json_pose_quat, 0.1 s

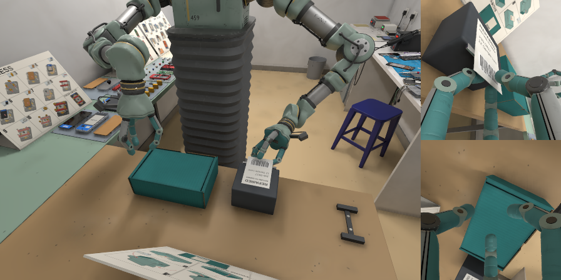R 607 -40 165, 24 1 -97, -97 10 -24, 49, tips 0 -33 147, 28 17 147, -28 16 147. L 478 286 76, 91 -37 -16, 17 0 98, 15, tips 0 15 147, 14 -8 147, -14 -8 147. Base. Camera 1014 316 555, -75 -27 -61, -30 95 -4
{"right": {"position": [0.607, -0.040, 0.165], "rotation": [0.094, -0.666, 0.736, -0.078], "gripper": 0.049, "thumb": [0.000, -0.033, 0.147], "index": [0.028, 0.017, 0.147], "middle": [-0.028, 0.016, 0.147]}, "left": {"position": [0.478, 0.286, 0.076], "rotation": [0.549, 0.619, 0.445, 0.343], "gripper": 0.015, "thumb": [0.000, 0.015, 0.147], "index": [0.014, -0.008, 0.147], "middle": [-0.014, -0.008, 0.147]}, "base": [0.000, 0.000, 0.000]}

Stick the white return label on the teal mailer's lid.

{"right": {"index": [0.028, 0.016, 0.147]}, "left": {"gripper": 0.005, "thumb": [0.000, 0.009, 0.147], "index": [0.009, -0.005, 0.147], "middle": [-0.009, -0.005, 0.147]}}
